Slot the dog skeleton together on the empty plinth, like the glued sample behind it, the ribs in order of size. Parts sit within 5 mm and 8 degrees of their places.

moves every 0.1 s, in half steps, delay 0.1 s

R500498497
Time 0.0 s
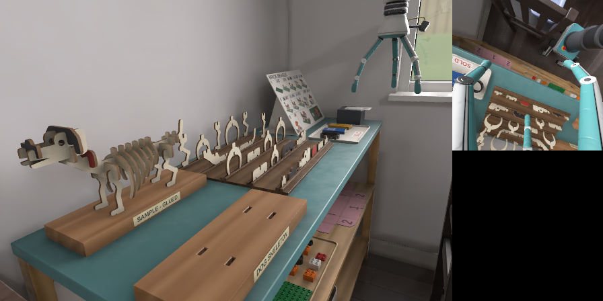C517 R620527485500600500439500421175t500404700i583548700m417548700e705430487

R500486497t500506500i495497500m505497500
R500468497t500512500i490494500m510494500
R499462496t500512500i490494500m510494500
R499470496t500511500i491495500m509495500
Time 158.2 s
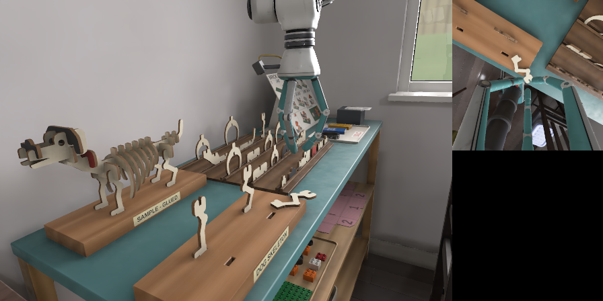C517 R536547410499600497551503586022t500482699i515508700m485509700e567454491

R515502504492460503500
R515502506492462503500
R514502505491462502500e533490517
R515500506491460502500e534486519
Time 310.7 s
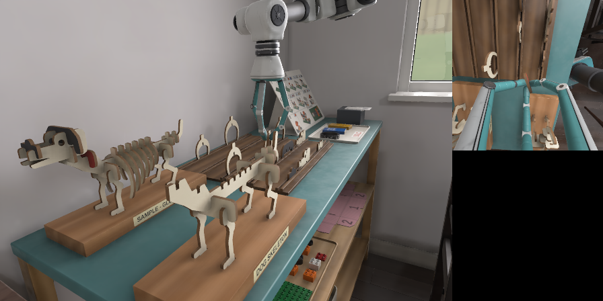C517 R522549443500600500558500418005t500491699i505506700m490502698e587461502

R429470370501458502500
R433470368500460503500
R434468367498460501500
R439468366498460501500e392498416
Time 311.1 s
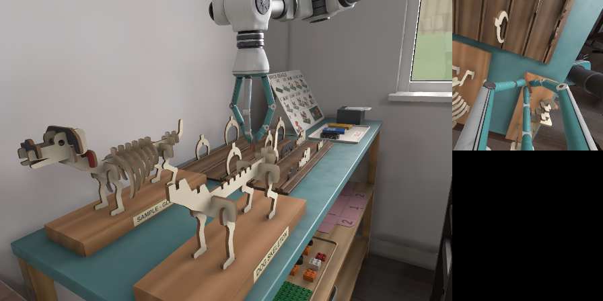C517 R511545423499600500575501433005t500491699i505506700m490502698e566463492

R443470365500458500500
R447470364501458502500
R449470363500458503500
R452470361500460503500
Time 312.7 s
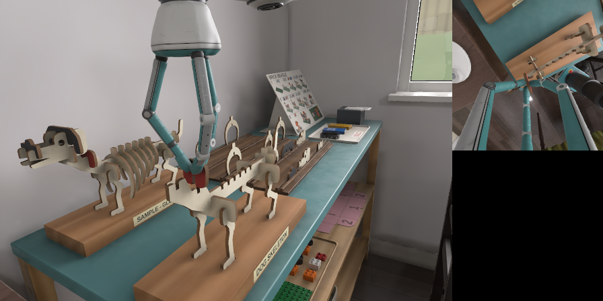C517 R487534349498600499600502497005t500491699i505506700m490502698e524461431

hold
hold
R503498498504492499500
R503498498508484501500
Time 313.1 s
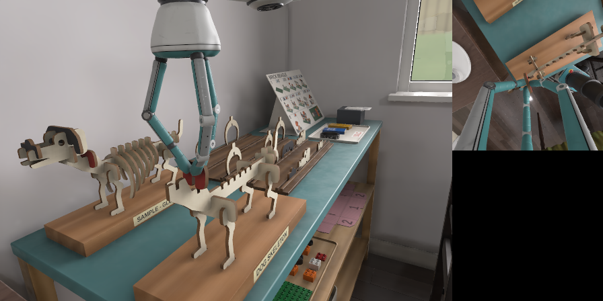C517 R487534349499600499600501497005t500491699i505506700m490502698e524461431

R505496496511478502500
R504496495512476503500
R502496496512476503500
R503498498512478503500
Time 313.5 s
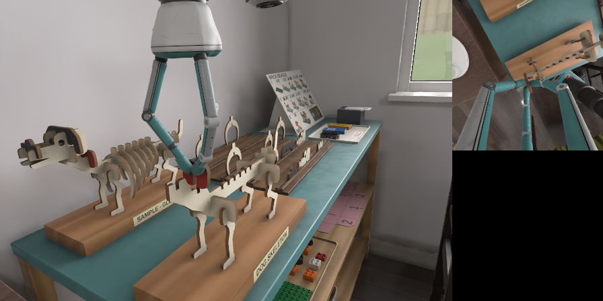C517 R487534349498600504600502507005t500491699i505506700m490502698e524459428

R503498498510484503500
R503498498
R503498498503496500500
hold
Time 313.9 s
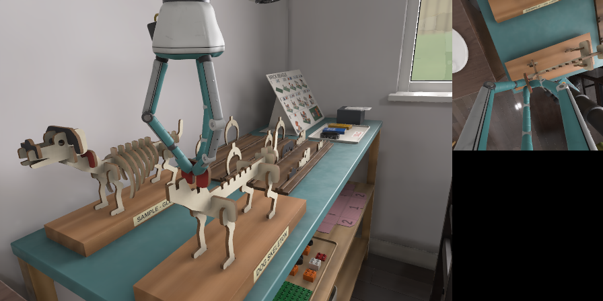C517 R487534349496600509598503517005t500491699i505506700m490502698e523458425

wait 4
R503498498
hold
hold
R502500499501498502500
R502502499
R502506499
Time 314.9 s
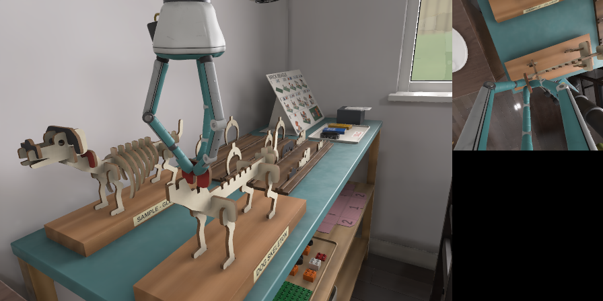C517 R487534349496599509598503518005t500491699i505506700m490502698e523458425

R502508499
R503510498
R502510499
R503510498
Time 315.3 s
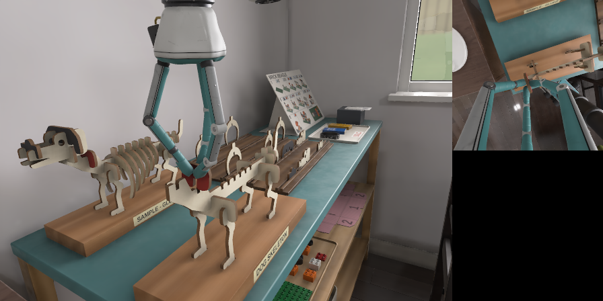C517 R487535350495599510598503519005t500491699i505506700m490502698e523458425

R502508499
R503504498t500497501i497494498m501504502
R502500499t500495502i496490496m501507503
Rt500494502i494486494m502510503
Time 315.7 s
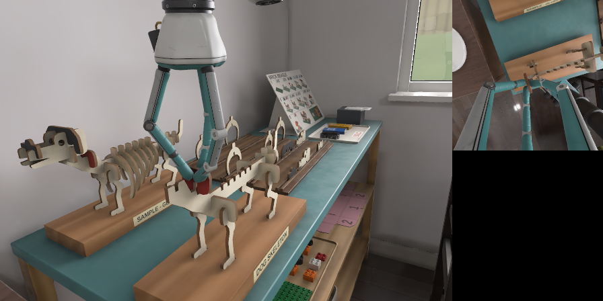C517 R487537349495599510598503519006t500491699i505506700m490502699e523459425

Ri490485492m504512501
Rt500502499i486487491m508510499
Rt500508497i481491491m510507496
hold
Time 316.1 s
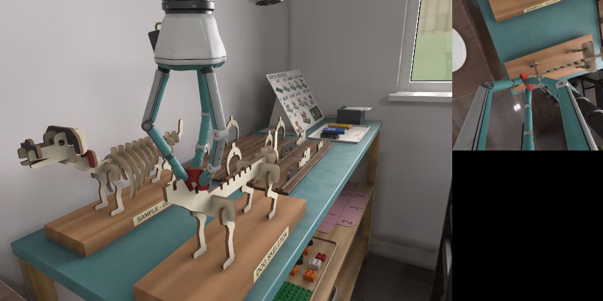C517 R487537349495599510598503519015t500483701i509498698m488511702e523459425

hold
Rt500506499i492503500m502491499
R503496498500502500500t500509498i487505499m504485497
R504496499498508504500t500512497i482506498m506481496
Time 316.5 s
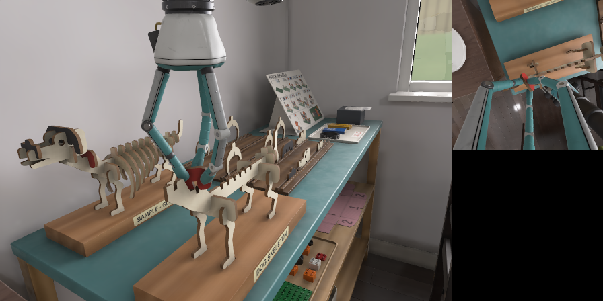C517 R487537350495599510598503519013t500486700i508501698m488511701e523459425

R506498498496514508500t500510497i481500496m509488496
R506498498494520512500t500506498i485491494m507500498
R508498497494524515500t500502499i494481493m502508500
R508498497494526515500t500499500i500480494m501509501
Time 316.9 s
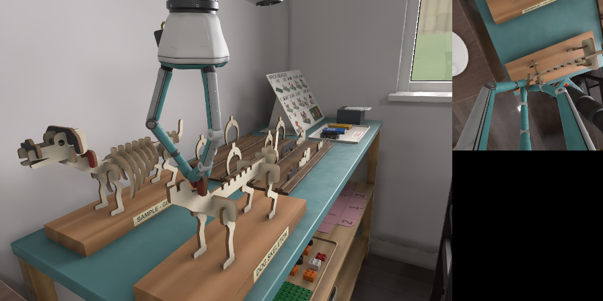C517 R487537350492599508599507513007t500492699i495511699m491495698e524459427

R508500497494526515500t500496500i503481495m500516502e503496518
R506498498494526515500t500496500i504482495m499521503e503494518
R506498498494524515500i501481494m498522503
R507498500494524515500t500505499i495483493m502518501
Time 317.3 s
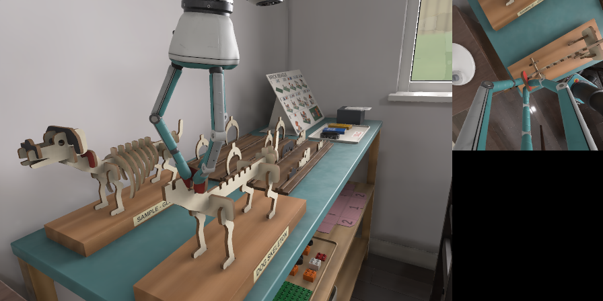C517 R488537349485599506599515498012t500485700i508501698m488507700e524459430

R507498500494524512500t500511498i487491494m506505499
R506498498494518509500
Rt500507498i491511502m500483498
Rt500509497i488513502
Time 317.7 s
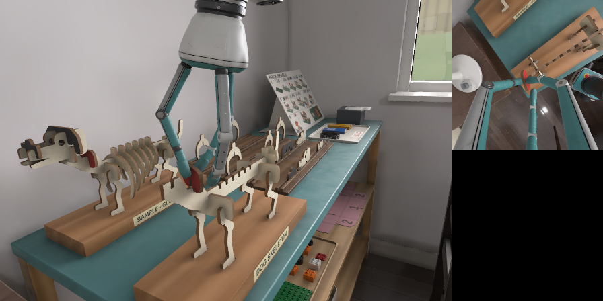C517 R488537350479598505597521485018t500485701i508496696m492521701e524458432

Rt500511496i486513502
Rt500512496i489506500m498486499
Rt500513496i499497499m499484499
Ri503493497m500489499
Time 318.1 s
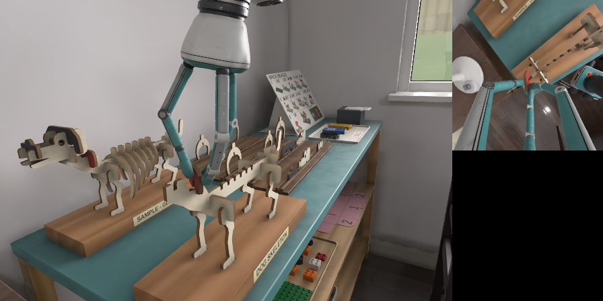C517 R488537349478598504596522483012t500489699i498510700m490514700e524458432

Ri504493498m500491499
R502498499503498500500i503493498m499485498
R500496497505488496500i503490497m499480497
R499496498510478493500i502488496m501479496
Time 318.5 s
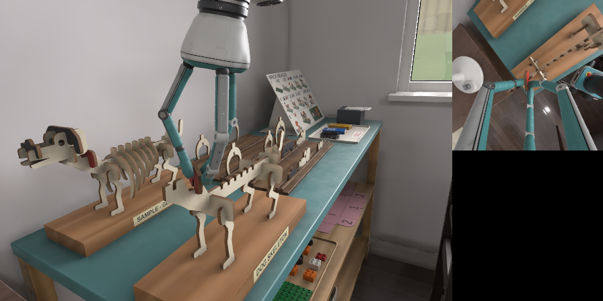C517 R488537349479598505596522484008t500489700i503505699m491512700e524458432

R498496497514468489500t500513496i499489496m502478496
R496498495516464488500t500515495i495491496m501479495
R496498495516460488500t500517494i491494498m499480496
R496498495515460486500
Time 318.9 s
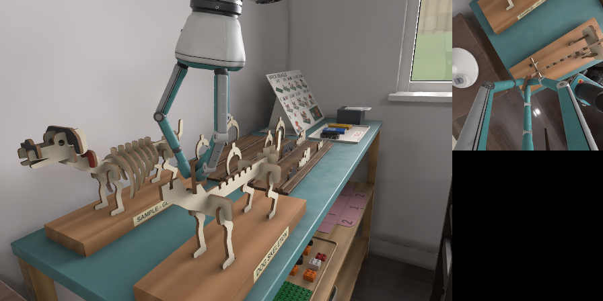C517 R488537350483598508598518500005t500487700i505501697m492501699e524457429

R498498497515460486500
R498498497516460485500
R498498497518460487500
R499498496516460488500
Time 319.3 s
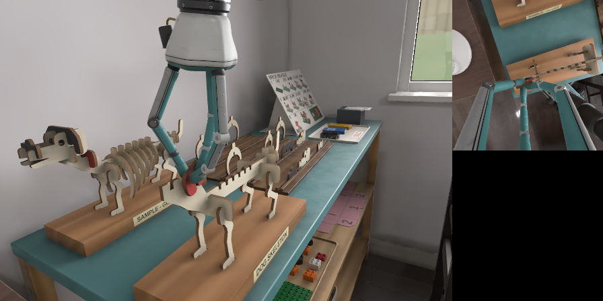C517 R487537350488598513597509522007t500488700i497502696m487495698e523456425

R500498497511472492500
R500498497506484495500
hold
hold
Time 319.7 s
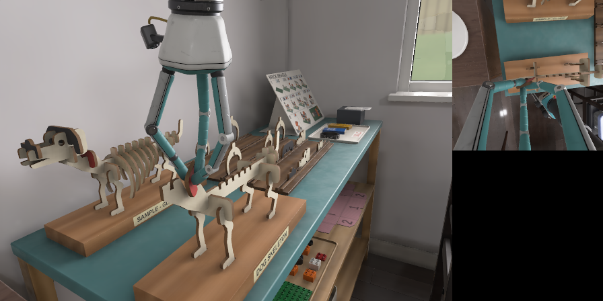C517 R487537350490598518592502539007t500488700i497502696m487495698e522456420

hold
hold
R503494498
R503492498
R503488498
